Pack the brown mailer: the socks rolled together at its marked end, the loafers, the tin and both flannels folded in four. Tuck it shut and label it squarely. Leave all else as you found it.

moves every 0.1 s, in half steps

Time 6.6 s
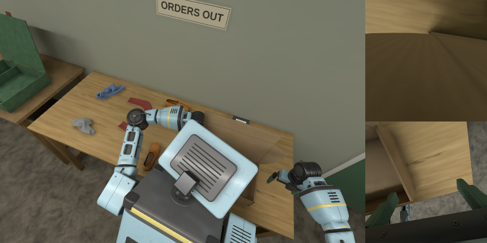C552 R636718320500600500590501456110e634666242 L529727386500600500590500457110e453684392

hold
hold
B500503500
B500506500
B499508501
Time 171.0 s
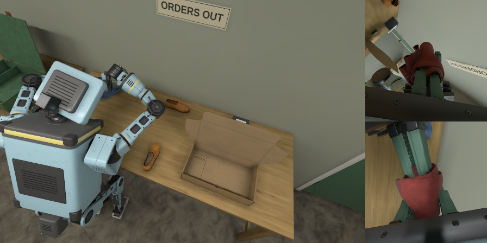C552 R415706490501582558490443581037e473693419 L411700486600493507490422561004e284692459

hold
R498500499500500500495
hold
R497502501498498499495
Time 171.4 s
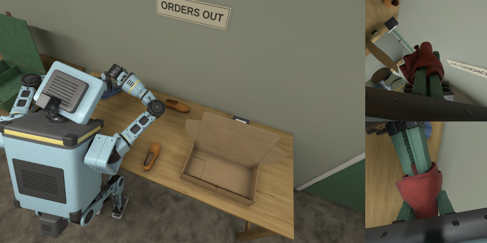C552 R415706490502581558490442581031e473693419 L411700486600493507490422561004e284692459

hold
R496500499500500500495
hold
R497500498499498502495
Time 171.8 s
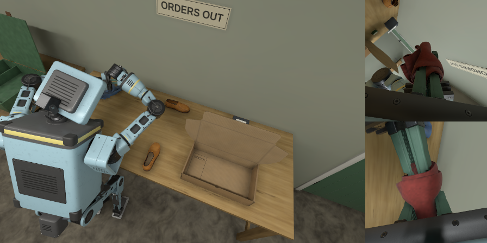C552 R415706490502582558490443581026e472693419 L411700486599493507490422561004e284692459

hold
R496502499500500500495
hold
hold
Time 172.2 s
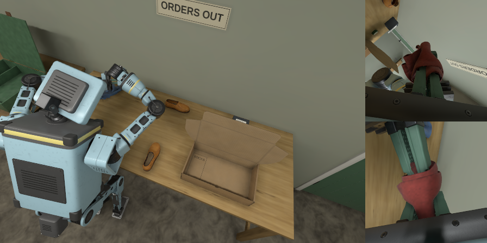C552 R415706490502582558490443581022e473693419 L411700486600493507490422561004e284692459

hold
R496502499500498500495
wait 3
R495500497500500500495
Re500492500
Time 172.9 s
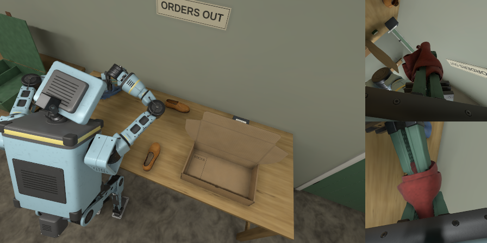C552 R415706490502581558490442581020e473693418 L411700486600493507490422561004e284692459

R494502498499498502505
hold
R496502499498498499505
R496502499498500499500
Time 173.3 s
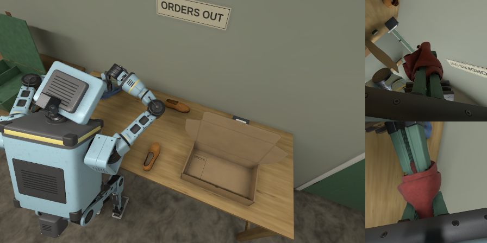C552 R415706490502582558490443581019e473693418 L411700486600493507490422561004e284692459

R494502498500500500505
hold
hold
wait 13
L504500501500498500510
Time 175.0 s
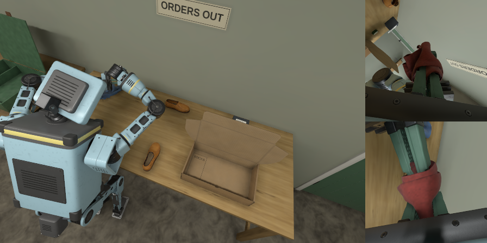C552 R415706490502581558490442581019e473693418 L411700486600493507490422561004e284692459

L504500501500498500506
R497502498497498501505 L504498501500500500500
hold
R497502498500500500505
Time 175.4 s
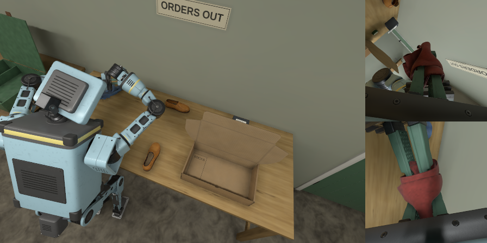C552 R415706490501582558490443581018e473693418 L411700486600493507490422561009e284692459

hold
R494502498500500500505
hold
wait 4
L502500501
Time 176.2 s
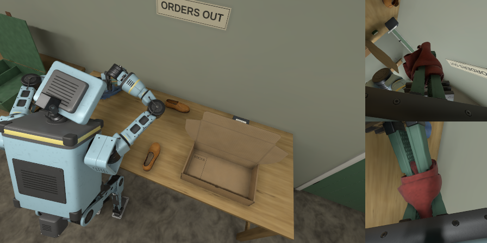C552 R415706490502581558490442581016e473693418 L411700486600493507490422561007e284692459

L499500502
L496500499
L493500500
R498502499498498499505 L492500502
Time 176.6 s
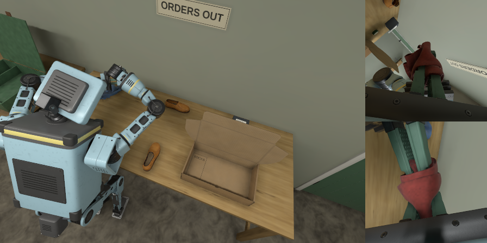C552 R415706490501581558490442581016e473693418 L409700486600493507490422561007e282692459

L490500500
R503500499500500500505 L492500502
R503500499 L494500501
L494500501
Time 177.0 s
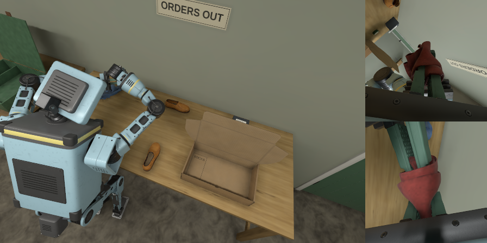C552 R414706490501581558489442581015e473693418 L408700485600493507490422561007e281692459

R503502499500502500505
hold
hold
hold
R504500501498500499492
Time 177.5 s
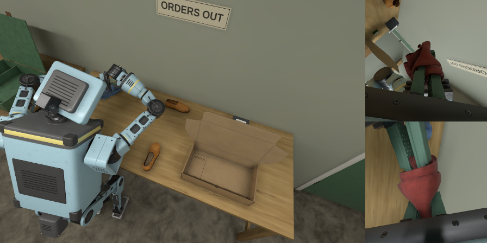C552 R414707490501581558490442581015e473693419 L408700485600493507490422561007e281692458

hold
hold
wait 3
L496500502503500499500
L493500503507498500500
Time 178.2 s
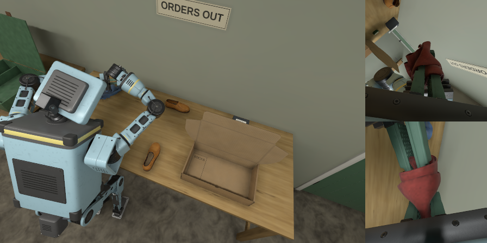C552 R414706490501582558489443581013e472693419 L408700485600493507490421561007e281692458

L490500500512498501500
L487500501514498500500
L489500502514498500500
L490502500514498500500
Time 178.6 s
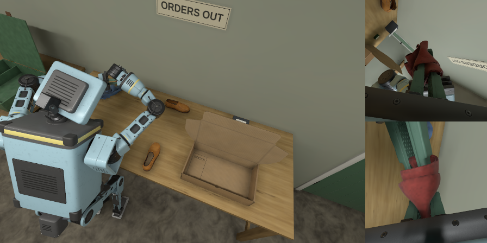C552 R414706490501582558490443581013e472693419 L407700485599493508490416554009e279693458

L491502499514500500500
L493502500513500502500
L494500501509500501500
L496502499506500502500
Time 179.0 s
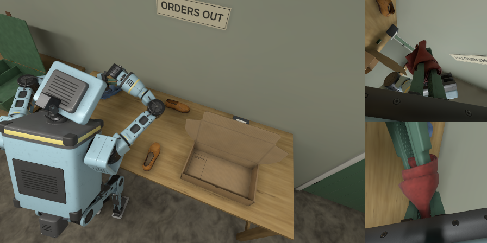C552 R415707490502582557490443581013e472693419 L405700485600493507491411545009e278693458

hold
hold
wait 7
L497500501501500498500
L493500500503498499500
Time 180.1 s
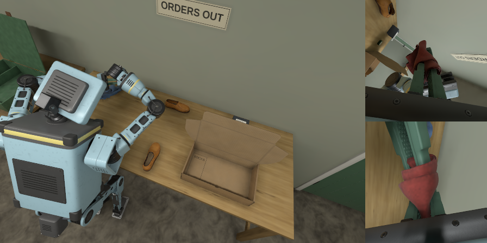C552 R415707490502582558490443581013e472693419 L405700485600493507491410543009e278694458

L488500499504498501500
L484500499507500500500
L479500498510500500497
L477502499510500500500
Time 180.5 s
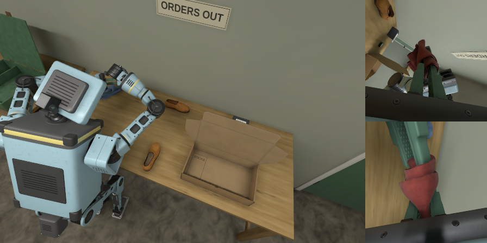C552 R415707490502582558490443581013e473693419 L401700485599493508490408538005e274694457

L478502497509500501505
L477502499511500502500
L477502499512500501500
L477502499510500500500
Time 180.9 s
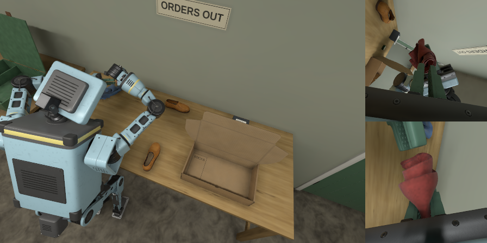C552 R415707490502582557490443581013e473693419 L396701485599493507491405531009e270694456

L478502497509498501500
L479500498509498501500
L482500498509500501500
L486502500507500500500
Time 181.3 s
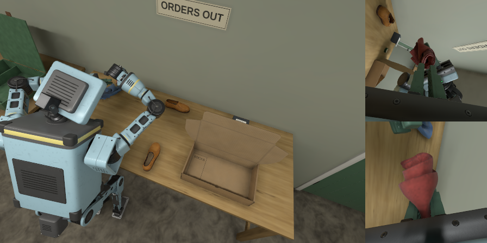C552 R415707490502582557490443581013e473693418 L391701484599493508492403524009e265694454

L490500500504500501500
hold
hold
hold
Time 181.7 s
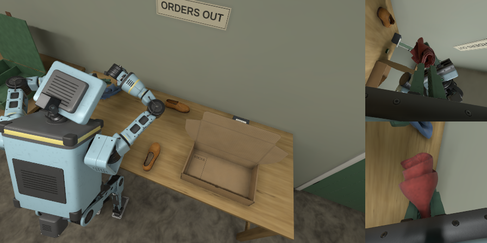C552 R415707490502582557490443581013e473693419 L390701484600493507492403522009e264694454

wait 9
L498502503
L494502508499496502500
L490502515495492504500
L484504523493488507500
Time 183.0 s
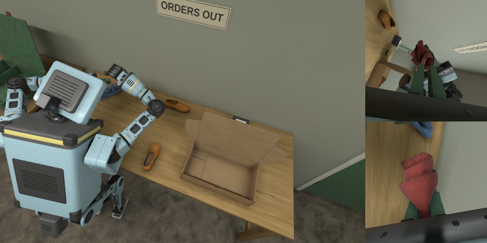C552 R415707490502582557490443581013e472693419 L389702486599495510493403524009e263694453

L479506531490484510500
L472508534488480514500
L465512537487478515500
L456514543484476516500
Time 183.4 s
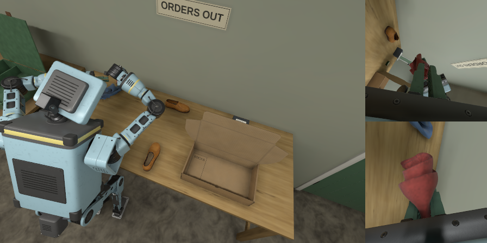C552 R415707490502582558490443581013e473693419 L383704493597506525498405531009e259692451

L448518544480474518500
L439520540479470520500e469496481
L430522535478468521500e463510480
L423526532475468522500e462502477
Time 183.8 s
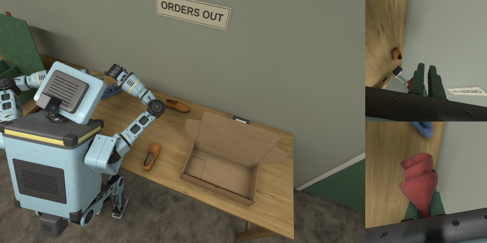C552 R415707490502582557490443582013e472693419 L370708502587525543503411546009e252692447

L415526525473470522500e462496474
L409530516471468524500e466498475
L405532505470468526500e466494472
L400530495469470525500e467494470
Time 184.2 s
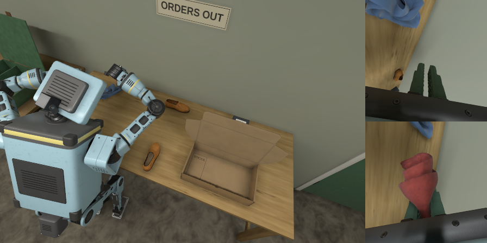C552 R415707490502582557490443582013e473693418 L350715506568550554504424565009e244691441

L396526485469470525500e464498468
L396528475469472525500e465504469
L398524465469474525500e470502470
L401524457469474525500
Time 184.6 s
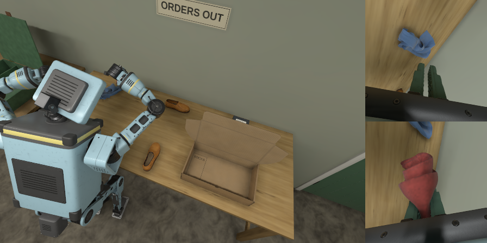C552 R415706490502582558490443581013e473692418 L329719501549570552501440580009e236691433

L404520452470476523500
L411514449473480522500
L418512447473482522500
L425508447474484521500
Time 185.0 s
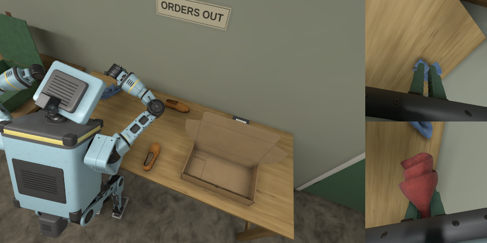C552 R415706490502582558490443581013e473692418 L307724489525589539494461592009e230691426

L431504448478486519500
L441502452480488515500e486508481
L450500456483490515500e487510484
L457500464485492512500
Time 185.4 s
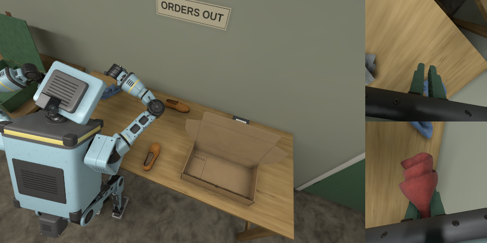C552 R415707490502582557490443581013e473693418 L293725478510596527489474596009e226692421

L469498471489494509500
L476500479492496509500
L485500487
L495500494497498501500
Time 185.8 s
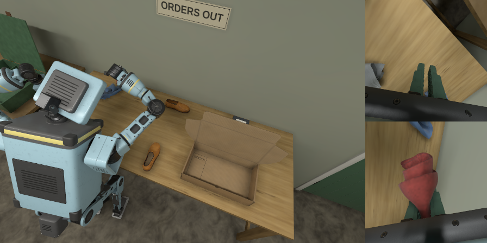C552 R415707490502582558490443581013e473693418 L287724473504598521487480597009e225693419

hold
hold
R504508481497496501500
R511516459496494502500
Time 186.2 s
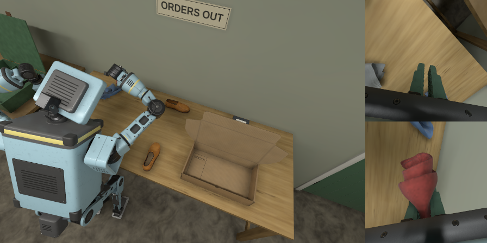C552 R415707489501582557489444582013e474693418 L287724473504598520487480597009e225693419

R517524439493490503500
R519530426490486500500
R520534421490486500500
R519534419489486502500
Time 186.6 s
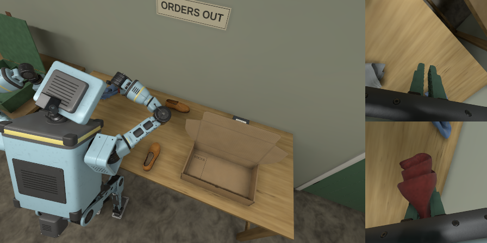C552 R419713473495585552482448583013e483698409 L287724473504598520487480597009e225693419

R519534419487486501500e544512446
R521532420489486502500
R519530426489486502500
R516528434490488500500
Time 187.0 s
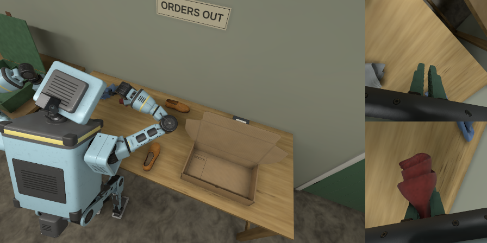C552 R423720458489588545475453585013e492701396 L287724473504598520487480597009e225693419

R512520450492492502500
R509514465494494501500
R505508482496496499500
hold
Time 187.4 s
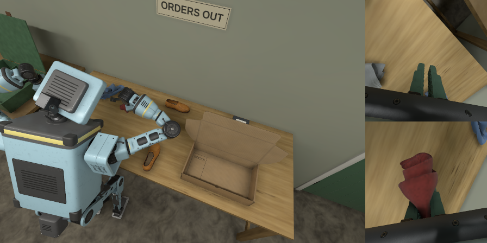C552 R426724447486591540470458586013e496703390 L287724473504598520487480597009e225693419

R500500500
hold
hold
hold
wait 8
